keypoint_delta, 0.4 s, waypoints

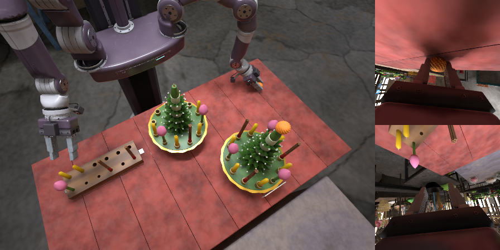R -398 593 203, -2 68 -74, 100 0 -2, 52. L 400 859 701, 72 68 -15, 21 -1 98, 36. Base. Camera 1662, 0 89 47, 100 0 0

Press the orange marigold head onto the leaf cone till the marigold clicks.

R499499500502501499502501501 L494484497499499489503499508 B501500500
